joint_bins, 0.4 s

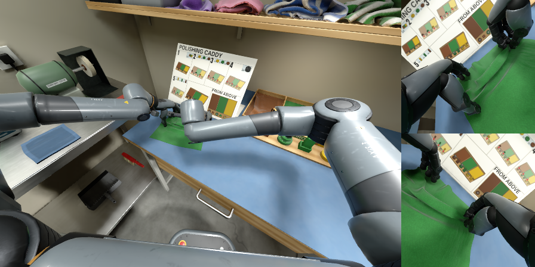R joints 82 33 -88 107 46 -89 114, 563 41 837, 3 0 -100, 95 -31 3, 0, tips 16 45 120, 25 58 124, 6 58 124, -13 52 121. L joints 82 79 -98 112 72 -25 30, 618 191 840, 6 -6 -100, -82 56 -9, 78, tips 17 0 123, 28 -94 125, 6 -94 125, -17 -94 121. Torso joints 545. Base. Head 5 49. Camera 128 6 1297, 66 5 -75, 8 -100 0

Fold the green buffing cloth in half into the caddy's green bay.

128 128 128 128 128 128 128 0 128 128 128 128 128 128 128 128 128 128 128 128 128 124 128 123 131 128 126 158 128 125 128 128 132 128 128 131 128 128 130 128 128 128 128 128 128 128
